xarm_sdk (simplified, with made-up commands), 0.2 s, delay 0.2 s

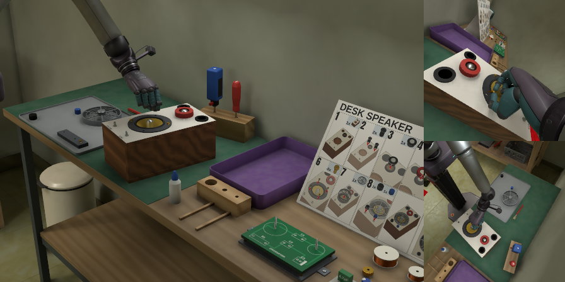R 548 -186 147, 5 -20 -98, -9 -98 20, 0, tips 17 36 106, 19 56 107, 7 44 69, -10 41 61, -21 40 55. Base. Camera -424 -1495 821, 62 66 -43, 73 -68 1
arm.set_servo_cartesian([548.0, -186.1, 147.4, 168.5, -4.0, -4.3])
arm.set_gripper_position(0)
arm.move_thumb(17.4, 36.1, 105.7)
arm.move_index(18.6, 56.0, 107.4)
arm.move_middle(6.8, 44.0, 68.8)
arm.move_ring(-10.3, 41.0, 60.7)
arm.move_little(-21.5, 40.4, 55.0)
base.move(0.0, 0.0, 0.0)

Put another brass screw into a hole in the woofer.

arm.set_servo_cartesian([548.9, -190.7, 149.4, 168.3, 3.2, 13.5])
arm.move_thumb(17.5, 37.7, 105.2)
arm.move_index(19.0, 54.2, 106.3)
arm.move_middle(6.7, 44.0, 69.3)
arm.move_ring(-10.4, 41.2, 60.4)
arm.move_little(-21.1, 40.4, 54.9)
base.move(-0.1, -0.1, 0.0)
